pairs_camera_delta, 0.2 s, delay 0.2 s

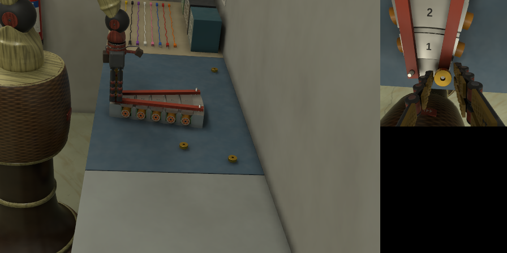R -275 -123 1784, -10 85 52, 19 53 -83, 36. Base. Camera 935, 10 -85 -51

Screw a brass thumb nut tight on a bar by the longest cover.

position x=+12 y=-18 z=-16 rotation rx=+0.4 ry=-4.3 rz=-2.6 grip=+9 | base forward=+0 left=+0 turn_left=+0.0
